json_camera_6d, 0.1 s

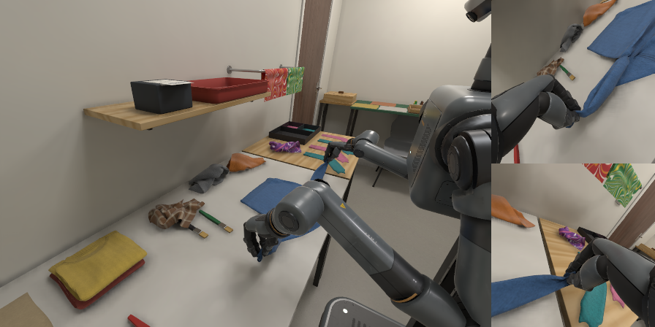R 416 -22 1116, -31 75 58, -32 -66 68, 0, tips 14 38 124, 24 51 125, 6 51 126, -13 48 121. L 46 227 587, -1 90 43, 63 34 -70, 0, tips 13 -36 124, 24 -50 125, 6 -53 126, -13 -47 121. Base. Camera 1317, 2 -90 -43
{"right": {"position": [0.416, -0.022, 1.116], "rotation": [-0.895, -0.022, -0.445, -0.323, -0.657, 0.682], "gripper": 0.000, "thumb": [0.014, 0.038, 0.124], "index": [0.024, 0.051, 0.125], "middle": [0.006, 0.051, 0.126], "ring": [-0.013, 0.048, 0.121]}, "left": {"position": [0.046, 0.227, 0.587], "rotation": [0.777, -0.264, 0.571, 0.629, 0.340, -0.699], "gripper": 0.000, "thumb": [0.013, -0.036, 0.124], "index": [0.024, -0.050, 0.125], "middle": [0.006, -0.053, 0.126], "ring": [-0.013, -0.047, 0.121]}, "base": [0.000, 0.000, 0.000]}

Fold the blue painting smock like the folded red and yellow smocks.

{"right": {"position": [0.414, -0.024, 1.113], "rotation": [-0.892, -0.015, -0.451, -0.331, -0.656, 0.678], "gripper": 0.000, "thumb": [0.024, 0.080, 0.100], "index": [0.022, 0.026, 0.111], "middle": [0.006, 0.036, 0.117], "ring": [-0.013, 0.048, 0.121]}, "left": {"position": [0.046, 0.226, 0.587], "rotation": [0.778, -0.264, 0.571, 0.629, 0.340, -0.699], "gripper": 0.000, "thumb": [0.023, -0.078, 0.100], "index": [0.022, -0.025, 0.111], "middle": [0.006, -0.037, 0.118], "ring": [-0.012, -0.047, 0.121]}, "base": [0.000, 0.000, 0.000]}
